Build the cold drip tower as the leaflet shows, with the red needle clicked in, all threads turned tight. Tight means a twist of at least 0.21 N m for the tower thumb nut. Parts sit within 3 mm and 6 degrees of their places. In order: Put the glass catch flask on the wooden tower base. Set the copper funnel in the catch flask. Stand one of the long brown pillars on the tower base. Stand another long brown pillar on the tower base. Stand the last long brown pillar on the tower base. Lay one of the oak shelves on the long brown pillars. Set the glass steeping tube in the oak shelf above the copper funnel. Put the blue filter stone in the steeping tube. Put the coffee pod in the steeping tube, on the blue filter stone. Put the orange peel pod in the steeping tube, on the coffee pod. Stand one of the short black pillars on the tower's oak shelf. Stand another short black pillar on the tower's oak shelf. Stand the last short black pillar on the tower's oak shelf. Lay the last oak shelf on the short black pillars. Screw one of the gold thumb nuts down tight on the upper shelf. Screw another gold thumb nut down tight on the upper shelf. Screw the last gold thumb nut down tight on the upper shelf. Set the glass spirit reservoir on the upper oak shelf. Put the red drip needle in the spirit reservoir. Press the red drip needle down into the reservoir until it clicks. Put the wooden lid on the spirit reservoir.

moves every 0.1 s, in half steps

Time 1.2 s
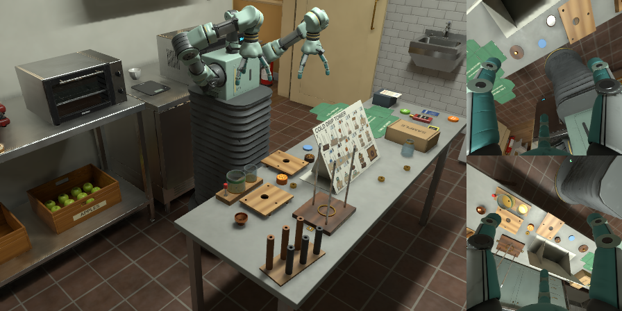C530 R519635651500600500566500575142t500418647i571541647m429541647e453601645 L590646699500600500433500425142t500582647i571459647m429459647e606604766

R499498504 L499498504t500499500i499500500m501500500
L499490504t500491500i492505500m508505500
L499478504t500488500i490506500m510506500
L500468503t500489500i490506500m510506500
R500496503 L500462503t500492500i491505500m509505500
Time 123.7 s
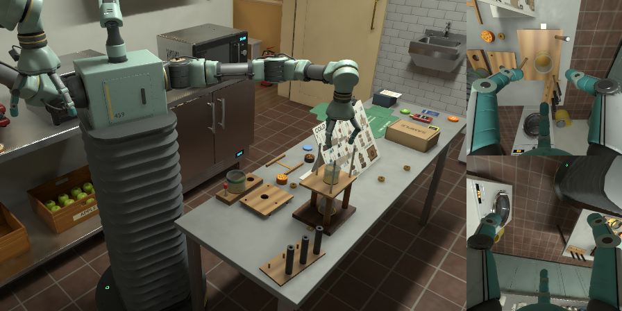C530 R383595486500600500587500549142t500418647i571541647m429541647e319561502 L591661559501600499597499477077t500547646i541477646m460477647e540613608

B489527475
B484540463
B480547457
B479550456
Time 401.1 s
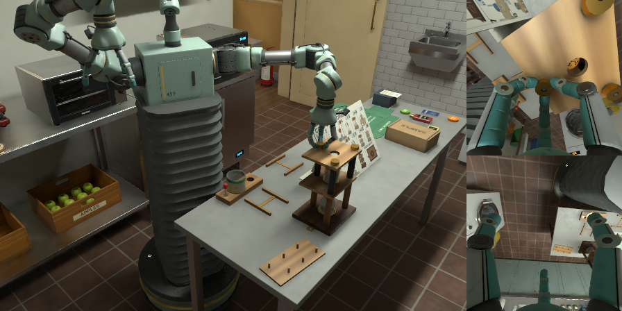C530 R412595536500600500593500538142t500418647i571541647m429541647e350560560 L580671570500600499567500426022t500519646i517489646m483491646e584610641

L499496502501640498500m527514482
L499496502498640499500
L499496502498640499500
L500496503498640499500
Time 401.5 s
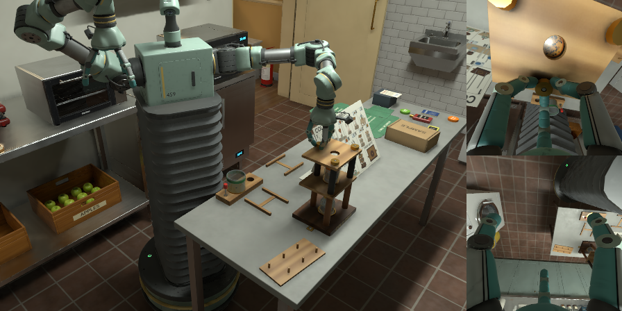C530 R412595536500600500593500538142t500418647i571541647m429541647e350561560 L580671570500600499493499400022t500519646i517489646m483491646e583608641

L499496502500640500500
L499496502500640500500
L500496500500640500500
L500496500498640499500
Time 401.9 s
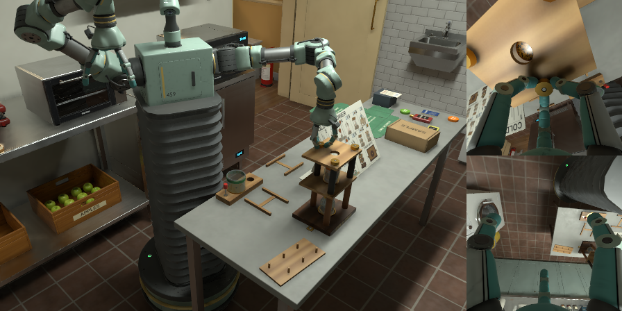C530 R412595536500600500593500538142t500418647i571541647m429541647e350561560 L580671570500600500423500436022t500519646i516489646m483491646e583606641

L499496502498640499500
L499496502498642499500i475519482
L500496500500642497500
L500496500501640498500
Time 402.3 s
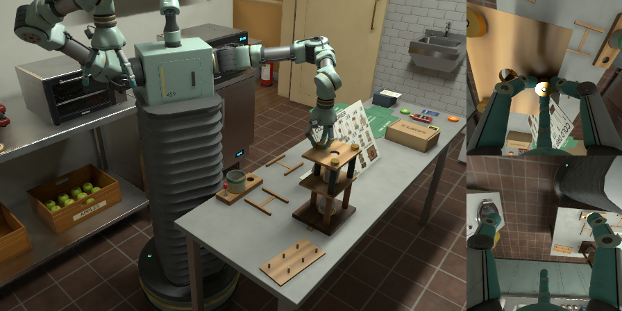C530 R412595536500600500593500538142t500418647i571541647m429541647e350561560 L580671570500600499401500512022t500519646i517490646m483491646e583604641

L499496502501640498500
L499496502500632500500e495480490
L497496500500596500500
hold
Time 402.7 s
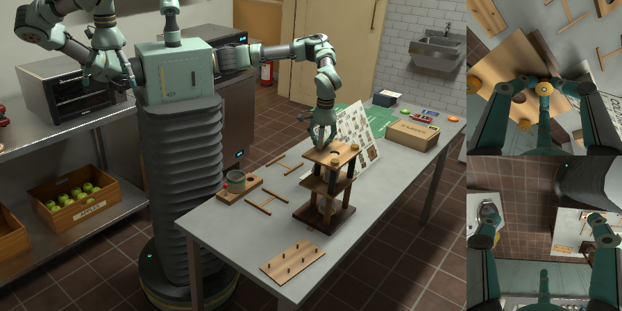C530 R412595536500600500593500538142t500418647i571541647m429541647e350560560 L580671570500600500435500576022t500519646i517490646m484491646e582602640

L497496500500520500500
hold
hold
hold
L499496502498498499500t500488495i486510493m515507493
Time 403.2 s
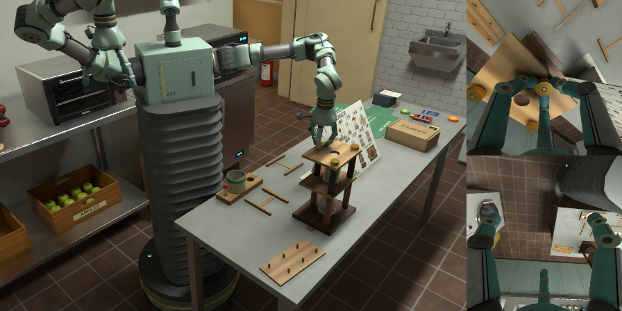C530 R412595536500600500593500538142t500418647i571541647m429541647e350560560 L580671570500600500442500581022t500519646i517490646m484491646e582601640

L499496502498492499500t500499500i499500500m501500500
L499496502500474500500t500501500i501499500m499499500
L497496500500450500500t500502500i502499500m498499500
L497498500500416500500t500503499i502498499m497499499
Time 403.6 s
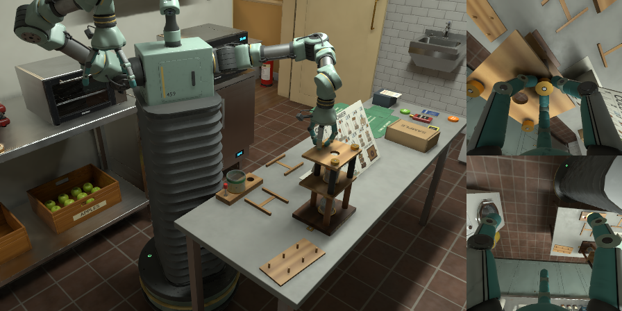C530 R412595536500600500593500538142t500418647i571541647m429541647e350560560 L580671570500600500432500573028t500522647i519489647m482489646e582601640

L496498502500388500500t500505500i504497500m495498500
L497498503499370502500t500505499m495497500
L499496504499362502500t500503500
L499496504499358502500
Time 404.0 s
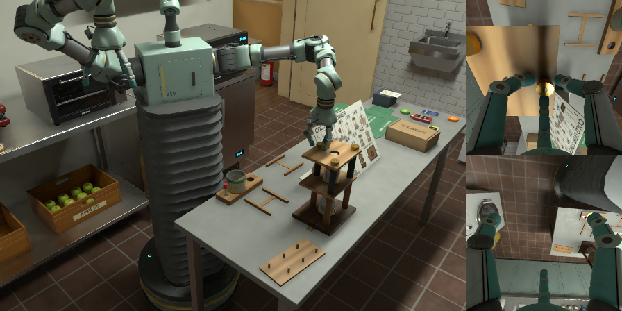C530 R412595536500600500593500538142t500418647i571541647m429541647e350560560 L580671570500600499401500514038t500528646i523487647m477487646e583603641

L497496503500358500500
L497498503500358500500i501500500
L497498500500360500500
L499498502500360500500
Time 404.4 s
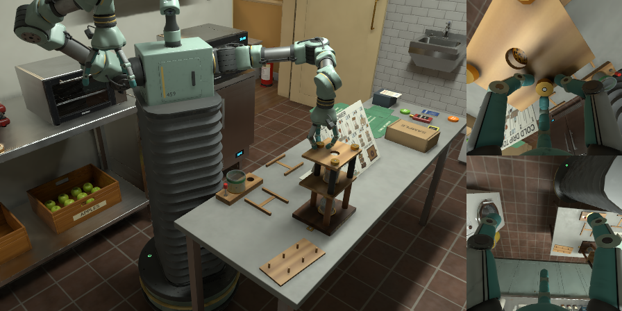C530 R412595536500600500593500538142t500418647i571541647m429541647e350560560 L580671570500600499422500437039t500528646i524486647m476486646e583606641

L497496503500358500500
L499496502500358500500
L497496503499358502500
L499498502499360502500
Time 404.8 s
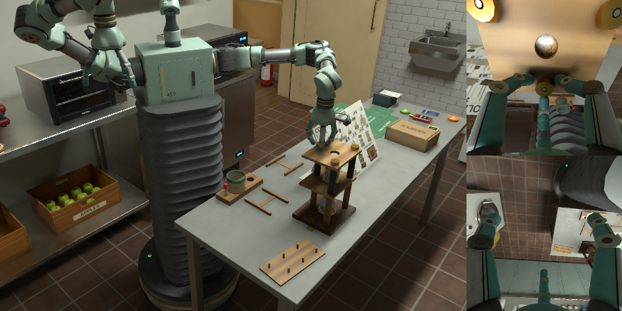C530 R412595536500600500593500538142t500418647i571541647m429541647e350560560 L580671570500600500493500400039t500528646i524487647m476486646e583608641

L497498503500358500500
L499496502500358500500e499508492
L499496502500358500500
L497496500500360500500
